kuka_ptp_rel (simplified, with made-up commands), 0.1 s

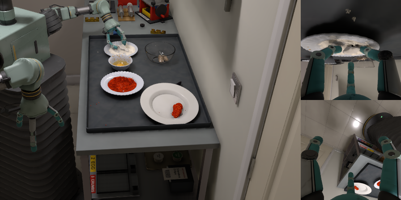R joints 113 61 -93 112 -118 126 68, 416 -320 229, 0 0 -100, -50 86 0, 142, tips 0 -82 147, 71 41 147, -71 41 147. L joints 119 136 -106 85 -96 90 23, 154 669 38, 67 -21 -71, -8 93 -36, 52, tips 0 35 147, 30 -17 147, -29 -17 147. Torso joints 381. Base. Camera 1189 -1067 1108, -35 73 -59, 89 46 3

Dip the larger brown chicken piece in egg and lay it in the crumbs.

L: PTP_REL {A1 -1.52, A2 -0.71, A3 1.01, A4 1.41, A5 -0.85, A6 0.04, A7 2.18}
L: GRIP(55.2)
L: SET_index({index_x 0.6, index_y -1.0, index_z 0.1})
L: SET_middle({middle_x -1.7, middle_y -1.0, middle_z 0.1})
